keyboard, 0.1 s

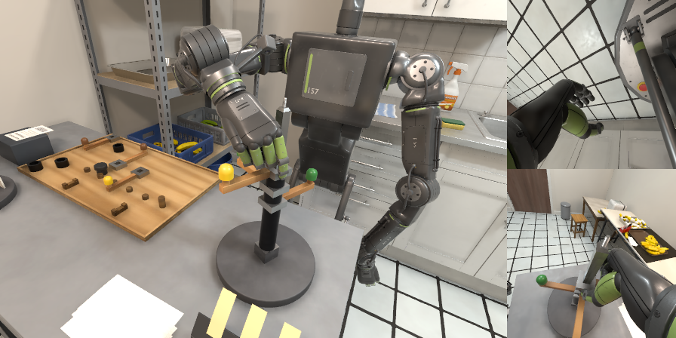R 52 227 395, 36 93 13, 43 -4 -90, 23, tips 15 20 124, 15 71 125, 7 45 63, -10 43 56, -22 42 51. L 516 866 707, 45 49 75, -13 -79 60, 50, tips 15 -14 125, 21 -79 126, 4 -80 125, -12 -80 122, -28 -82 109. Base. Camera 1327, 4 51 86, 100 -7 0

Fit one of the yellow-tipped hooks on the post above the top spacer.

R> r1 z3 thumb 0 -1 0 index -1 2 0 L> x1
